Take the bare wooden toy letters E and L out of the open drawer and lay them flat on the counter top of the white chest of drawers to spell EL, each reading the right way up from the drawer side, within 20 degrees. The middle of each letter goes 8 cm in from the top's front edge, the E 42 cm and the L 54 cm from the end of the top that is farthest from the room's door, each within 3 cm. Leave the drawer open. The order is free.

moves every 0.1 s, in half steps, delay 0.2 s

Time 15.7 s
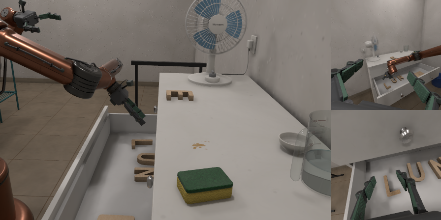C520 R478634577566575504506500400072e436560492 L364528620591507459459534415138e250589633

R503552506e495504526
hold
hold
hold
hold
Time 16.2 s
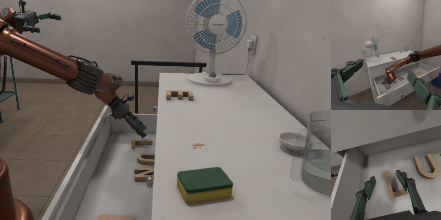C520 R479647580567574505506500400072e435561498 L364528620591507459459534415138e250589633

R500522500500500500470e499500512
R498542500e496502522
R498556500e493508527
R500554500500500500467e493506527
R500542500
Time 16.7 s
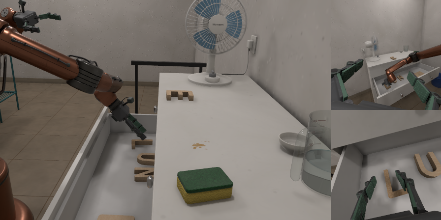C520 R479653580567574504506500400061e435561500 L364528621591507459459534415138e250589633

R498530500
R498518500
hold
hold
R500500498500500500472
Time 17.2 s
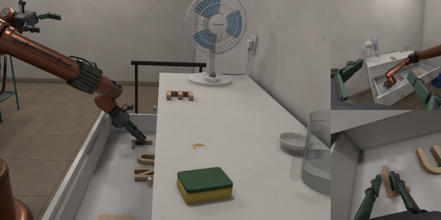C520 R479659580567574505506501400035e434562503 L364528620591507459459534415138e250589633

hold
hold
hold
hold
hold
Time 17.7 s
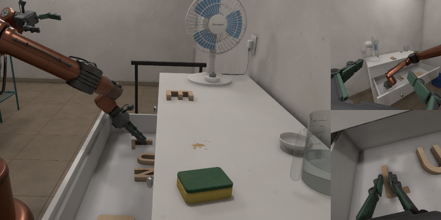C520 R479659580567574505506501400017e434562503 L364528620591507459459534415138e250590633

hold
hold
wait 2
R498464500
R494426497
R487384493
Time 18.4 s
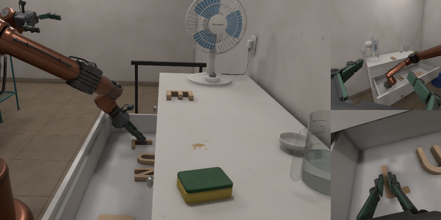C520 R479659580567574505506501400016e434562503 L364528620591507459459534415138e250590633

R478364482
R469356473
R464354462498502500500e535418449
R461356452
R461358446498504500500
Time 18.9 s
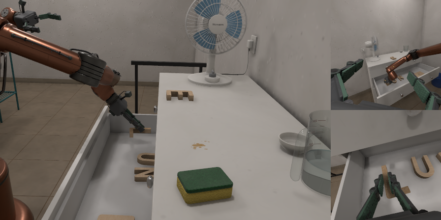C520 R476637577567574505507501400016e441550493 L364528621591507459459534415138e250590633

R464362436
R469364430
R474366423
R479370415498504500500
R489374408e499406413
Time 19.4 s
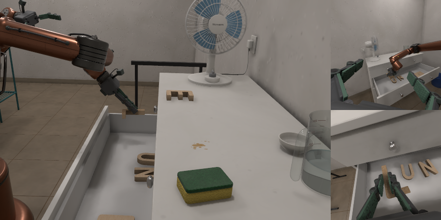C520 R469609566567574504505501400016e445534480 L364528620591507459459534415138e250590633

R498378403e490404406
R513386395500504502500e479396393
R525392392500504502500
R542404386
R556414385
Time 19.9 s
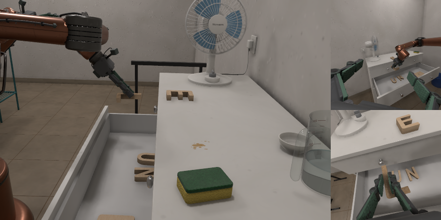C520 R468585548567574503504501400016e443515461 L364528620591507459459534415138e250590633

R572428383500504500500
R584440384
R596456387
R606468392500502500500
R613482397
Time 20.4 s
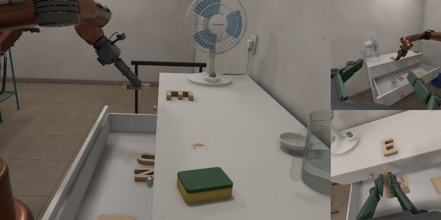C520 R480571526567575502502501400016e431498439 L364528620591507459459534415138e250590633

R619494402500502498500
R622508406
R622520412500502498500
R613532423
R597542436
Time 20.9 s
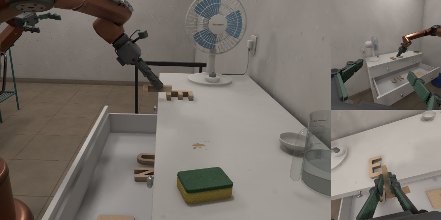C520 R503568506567575501501501400016e423491431 L364528620591507459459534415138e250590633

R567546457
R539544476
R515532492
hold
hold
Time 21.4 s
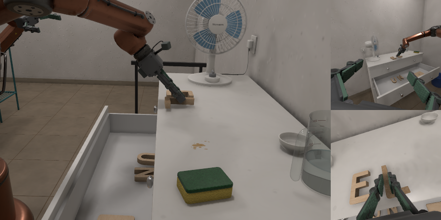C520 R518576496567574501500501400016e425494432 L364528620591507459459534415138e250590633

hold
hold
R498504500500500500521
hold
hold
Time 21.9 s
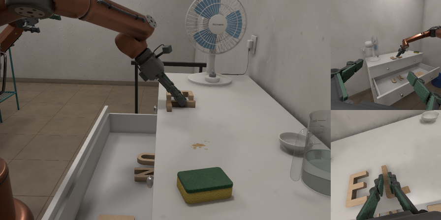C520 R519577496567574500500501400017e425495432 L364528620591507459459534415138e250590633

hold
hold
hold
R500482500
R498450500
R492414501
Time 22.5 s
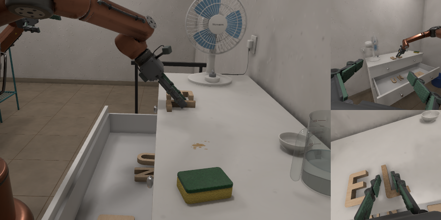C520 R518578496567574501500501400037e425495432 L364528620591507459459534415138e250590633

R480384500
R460376500500500500540
R436382497500500500540
R420402496500500500540
R414424495500500500540e447456470
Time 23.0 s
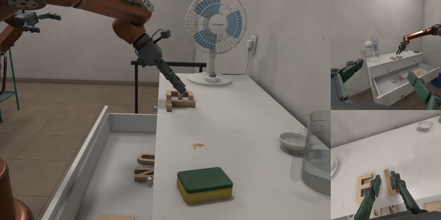C520 R515560496567574500500501400041e419486428 L364528620591507459459534415138e250590633

R428452497498500502533
R454474497
hold
hold
hold
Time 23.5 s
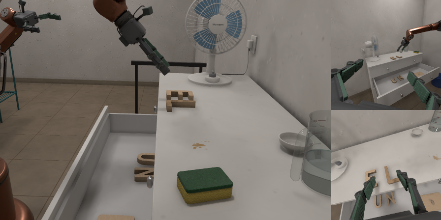C520 R501548495567574500500500400083e411480424 L364528620591507459459534415138e250590633

hold
hold
hold
hold
hold
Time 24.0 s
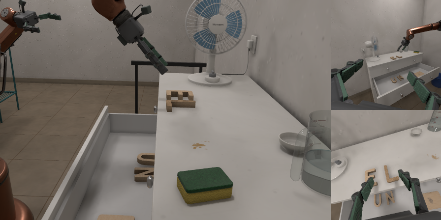C520 R501548495567574500500500400085e411480424 L364528620591507459459534415138e250590633

hold
hold
hold
hold
hold
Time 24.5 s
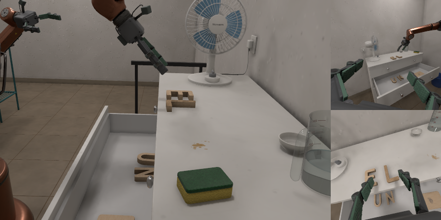C520 R501548495567574500500500400085e411480424 L364528620591507459459534415138e250589633

done
